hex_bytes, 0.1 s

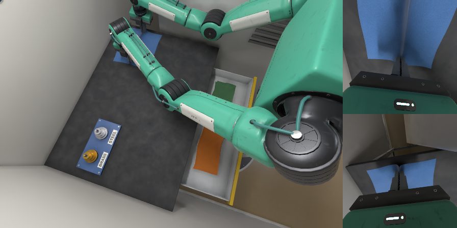R -158 756 741, -4 100 2, 95 5 -31, 2. L -218 756 545, -3 100 1, 95 4 -31, 2. Base. Camera 1606, 0 96 30, 100 0 0

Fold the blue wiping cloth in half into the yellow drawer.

8028047C281B7FA800F8A7FE7FF7C381E8047FFF88800800800
